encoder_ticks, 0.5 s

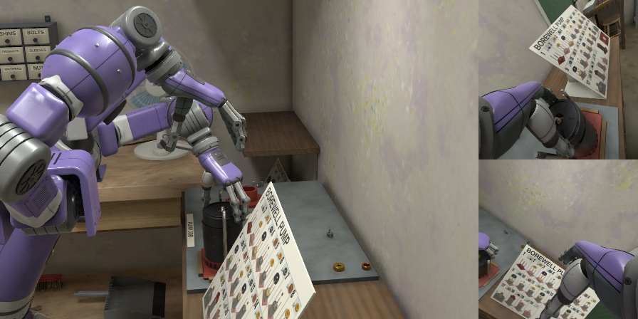R joints 35 121 51 115 117 -88 46, 378 -243 393, 0 0 -100, 100 0 0, 96, tips 15 -12 123, 21 106 124, 4 106 125, -13 107 122. L joints 129 43 -79 132 76 -73 47, 420 15 149, 0 1 -100, -69 72 1, 88, tips 15 4 124, 23 -99 125, 6 -99 126, -10 -43 55. Torso joints 305. Base. Camera 344 -1233 707, 9 94 -33, 99 -10 -3
2448,3428,2625,3351,3375,1043,2573,96,15,-12,123,21,106,124,4,106,125,-13,107,122,3513,2533,1154,3551,2914,1222,2579,88,15,4,124,23,-99,125,6,-99,126,-10,-43,55,305,0,0,2048

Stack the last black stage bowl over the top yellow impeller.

2447,3429,2625,3351,3375,1043,2573,96,15,-12,123,21,106,124,4,106,125,-13,107,122,3510,2535,1152,3553,2910,1225,2579,95,15,9,124,24,-102,125,6,-102,125,-10,-43,55,305,0,0,2048
